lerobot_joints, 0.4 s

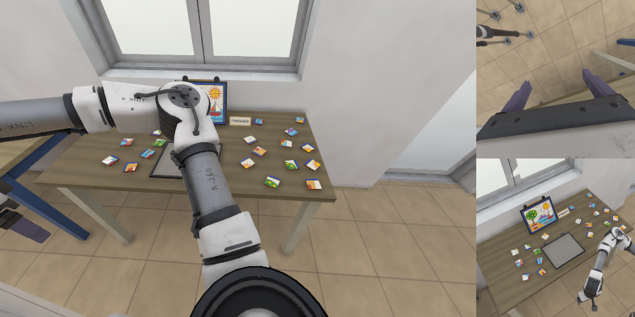R joints -30 110 -78 101 -68 97 -45, 286 474 286, 0 0 -100, 1 100 0, 100. Torso joints 639. Base. Camera 248 21 633, 68 18 -71, 26 -97 0
{"j1.pos": -30.0, "j2.pos": 110.2, "j3.pos": -78.0, "j4.pos": 101.1, "j5.pos": -67.7, "j6.pos": 97.2, "j7.pos": -44.8, "grip.pos": 91, "t1.pos": 639.4, "forward.pos": 0.0, "left.pos": 0.0, "turn_left.pos": 0.0}

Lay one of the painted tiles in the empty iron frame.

{"j1.pos": -16.8, "j2.pos": 107.8, "j3.pos": -76.6, "j4.pos": 112.3, "j5.pos": -68.6, "j6.pos": 95.0, "j7.pos": -42.2, "grip.pos": 60, "t1.pos": 639.4, "forward.pos": 0.0, "left.pos": 0.0, "turn_left.pos": 0.0}
